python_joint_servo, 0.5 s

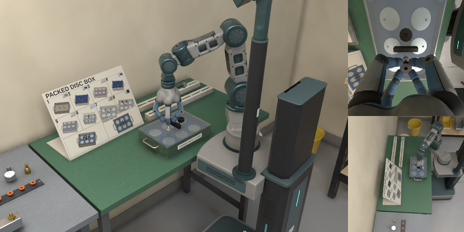R joints 49 -99 3 118 -1 59 -79, 366 121 121, -1 0 -100, -64 76 1, 26, tips 0 -22 156, 22 0 157, 0 22 157, -23 0 157. Torso joints 578. Base. Camera -650 1221 1022, 57 -64 -51, -74 -67 0
arm.servo_j([0.847, -1.733, 0.058, 2.052, -0.017, 1.036, -1.370])
arm.gripper.move(0.026)
arm.move_thumb(0.000, -0.022, 0.156)
arm.move_index(0.022, 0.000, 0.157)
arm.move_middle(0.000, 0.022, 0.157)
arm.move_ring(-0.023, 0.000, 0.157)
torso.move(0.578)
base.move(0.000, 0.000, 0.000)

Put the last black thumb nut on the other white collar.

arm.servo_j([0.847, -1.735, 0.078, 2.076, -0.016, 0.990, -1.369])
arm.gripper.move(0.011)
arm.move_thumb(0.000, -0.013, 0.152)
arm.move_index(0.005, 0.000, 0.149)
arm.move_middle(0.000, 0.006, 0.149)
arm.move_ring(-0.006, 0.000, 0.149)
